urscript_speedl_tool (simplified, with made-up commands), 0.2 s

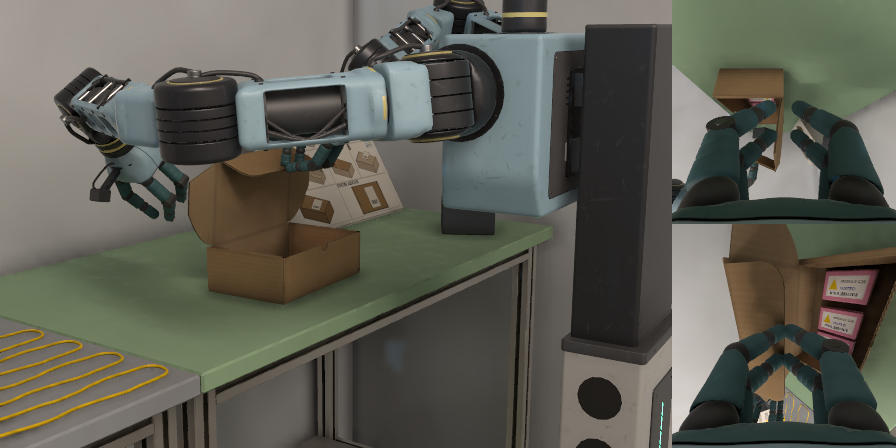R -66 213 1539, -58 72 37, 61 69 -38, 0, tips 18 -4 131, 19 7 132, -19 4 130, -19 -8 130. L -260 255 1391, 35 75 56, -85 -1 53, 15, tips 18 16 131, 19 -16 131, -19 -15 131, -19 15 131. Base. Camera 417, 0 20 98, 100 0 0

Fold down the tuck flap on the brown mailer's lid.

right: speedl(in_tool([0.000, -0.013, 0.084, -0.09, 0.00, 0.00]), a=5)
right: rq_move(255)
right: set_thumb([0.000, 0.000, 0.000])
right: set_index([0.000, -0.012, -0.007])
right: set_middle([0.000, -0.008, -0.005])
right: set_ring([0.000, 0.010, -0.003])
left: speedl(in_tool([0.000, 0.000, 0.000, 0.00, 0.00, 0.00]), a=5)
left: rq_move(219)
left: set_thumb([0.000, 0.000, 0.000])
left: set_index([0.000, 0.000, 0.000])
left: set_middle([0.000, 0.000, 0.000])
left: set_ring([0.000, 0.000, 0.000])
set_base([0.000, 0.000, 0.00])
